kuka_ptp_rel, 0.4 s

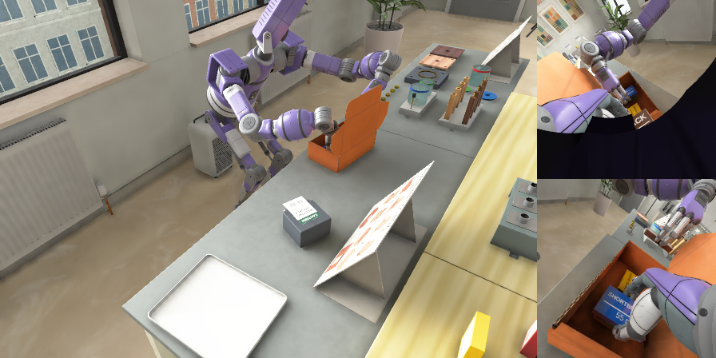R joints 104 24 -49 71 88 -87 -52, 609 -60 41, 0 0 -100, 0 100 0, 53, tips 16 13 124, 23 81 125, 7 81 125, -11 43 56. L joints 112 30 -40 68 91 -102 -55, 609 151 138, 0 1 -100, 0 100 1, 40, tips 16 -18 125, 24 -73 126, 6 -72 125, -10 -43 56. Torso joints 230. Base. Camera 1370 -1135 925, -58 53 -62, 69 72 -3

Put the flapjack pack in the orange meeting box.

R: PTP_REL {A1 -0.48, A2 -0.08, A3 -0.08, A4 -0.41, A5 -0.23, A6 0.41, A7 -0.62}
R: GRIP(38.0)
L: GRIP(24.6)
L: SET_thumb({thumb_x -1.8, thumb_y 0.0, thumb_z -1.0})
